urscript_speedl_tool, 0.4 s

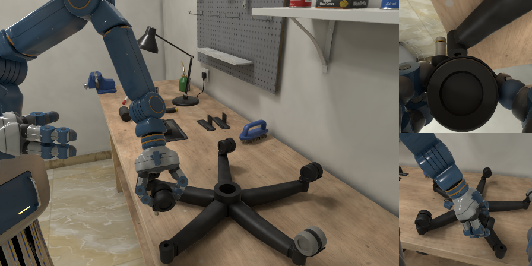R -278 223 535, 81 17 56, 56 5 -83, 115, tips 0 -72 116, 15 70 117, -15 70 117. L -89 423 602, 20 81 -55, 97 -8 24, 41, tips 0 31 114, 16 -33 117, -16 -32 117. Camera 1447, 0 40 92, 100 1 0

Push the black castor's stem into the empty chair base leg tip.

speedl(in_tool([0.000, 0.000, 0.000, 0.00, 0.00, 0.00]), a=5) # right
rq_move(0) # right
set_thumb([0.000, 0.000, 0.000]) # right
set_index([0.000, 0.000, 0.000]) # right
set_middle([0.000, 0.000, 0.000]) # right
speedl(in_tool([-0.034, -0.034, 0.029, 0.06, -0.10, -0.13]), a=5) # left
rq_move(197) # left
set_thumb([0.000, 0.000, 0.000]) # left
set_index([0.000, 0.000, 0.000]) # left
set_middle([0.002, 0.000, 0.000]) # left
